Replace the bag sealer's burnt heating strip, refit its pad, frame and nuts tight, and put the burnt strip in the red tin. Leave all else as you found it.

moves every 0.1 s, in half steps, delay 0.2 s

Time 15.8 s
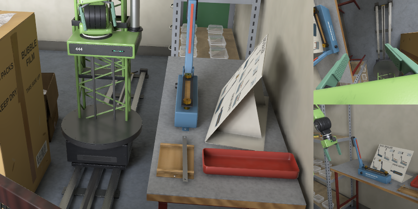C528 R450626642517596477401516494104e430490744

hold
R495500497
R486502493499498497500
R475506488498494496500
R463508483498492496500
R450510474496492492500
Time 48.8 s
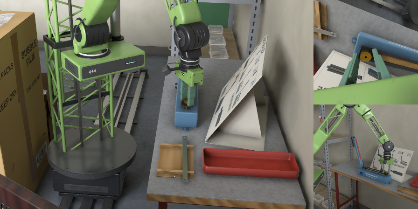C528 R532673575500600500460500592036e490522637

R500500500500580500500
R500500500500580500500
R500500500499580502500
R500500500499580502500
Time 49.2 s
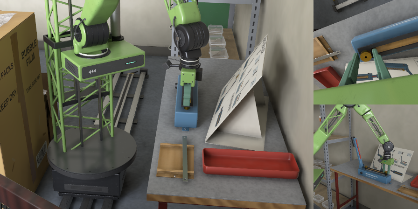C528 R532673575500600500520500598036e490522637

R502500501500580500500
R500500500500578500500
R500500500500578500500
R500500500500580500500
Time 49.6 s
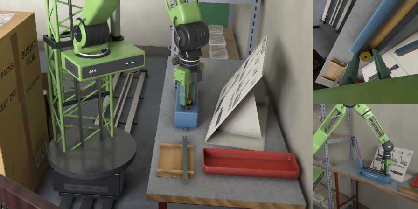C528 R532673575500600500572500569036e490521637

R500500500500580500500
R500500500500580500500
R500500500500580500500
R500500500500580500500
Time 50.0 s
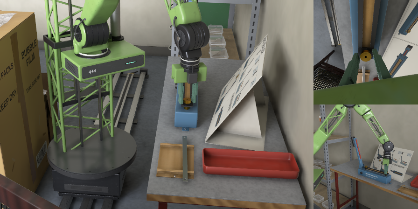C528 R532673575500600500599500516036e490522637

R500500500500580500500
R500500500500580500500
R500500500500578500500
R500500500500578500500
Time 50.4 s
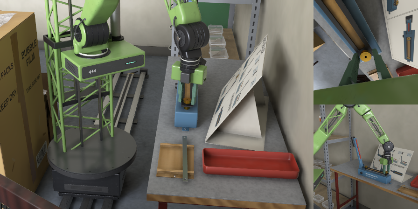C528 R532673575500600500590500456036e490522637

R500500500500580500500
R500500500500580500500
R500500500499580502500
R500500500499580502500
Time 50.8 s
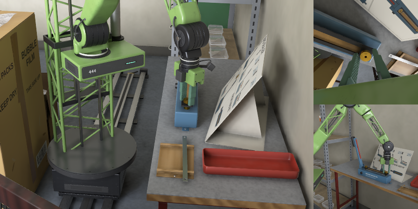C528 R532673575500600500549500413036e490521637

R500500500500580500500
R500500500500578500500
R500500500500568500500
R500500500500554500500
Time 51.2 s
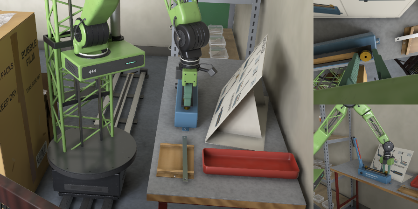C528 R532673575500600500483500401036e490521637

R500500500500532500500
hold
hold
R500500500500500500479
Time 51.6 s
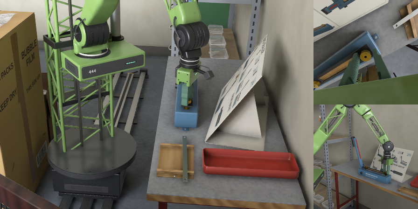C528 R532673575500600500458500409036e490522637

hold
hold
hold
hold
